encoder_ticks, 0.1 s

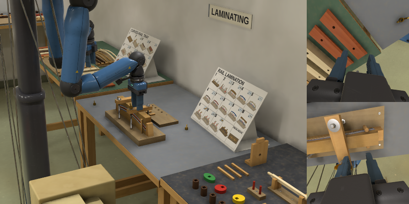R joints -2 -17 127 0 -109 0, 322 -206 159, 0 0 -100, 4 -100 0, 36. L joints 40 -3 121 0 -112 -92, 338 432 197, 8 6 -100, -78 -62 -10, 44. Torso joints 844. Base. Camera -540 -1961 935, 44 82 -36, 88 -47 1
2027,1853,3492,2051,803,2045,36,2506,2008,3429,2051,772,1003,44,844,0,0,2048

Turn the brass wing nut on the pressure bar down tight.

2019,1800,3530,2049,815,2032,36,2507,2008,3429,2052,772,1002,44,844,0,0,2048
